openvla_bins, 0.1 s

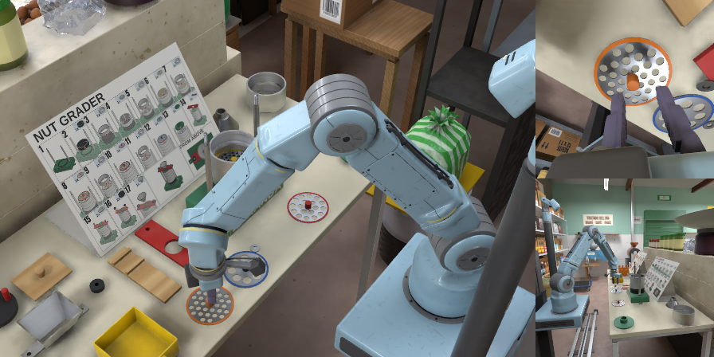R -110 227 1261, -1 71 70, -27 -68 69, 32. Base. Camera 1091, 0 -71 -70

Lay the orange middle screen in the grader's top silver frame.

127 131 133 128 128 128 81 128 128 128
